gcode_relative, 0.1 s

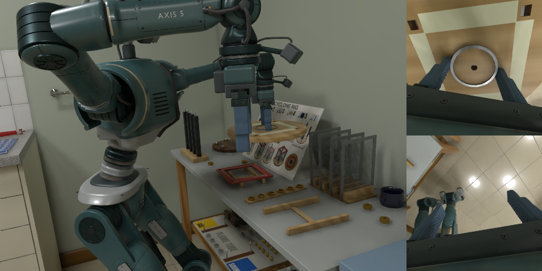R 386 -429 1110, 0 0 -100, 0 -100 0, 110. L 428 157 1002, 1 0 -100, 14 -99 0, 80. Base. Camera 420 -1011 1251, -17 96 -23, 98 16 -8

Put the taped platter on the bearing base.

T2 G91 G1 X-10.9 Y18.2 Z2.6 A0.0 B0.0 C0.0 S69.7
